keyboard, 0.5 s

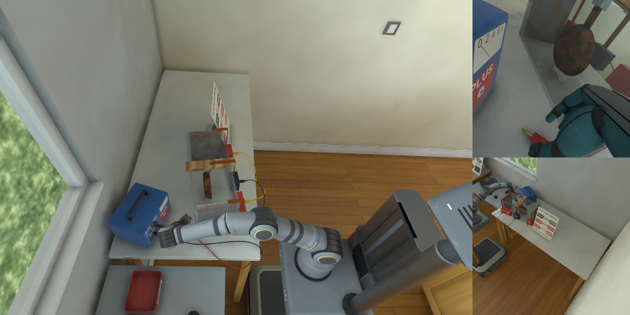R -158 1038 509, -24 95 18, 60 0 80, 20, tips 13 16 105, 13 62 106, 5 36 62. Base. Camera 1906, 5 76 65, 100 -7 0

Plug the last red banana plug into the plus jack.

> d4 s6 k1 e3 l1 x1
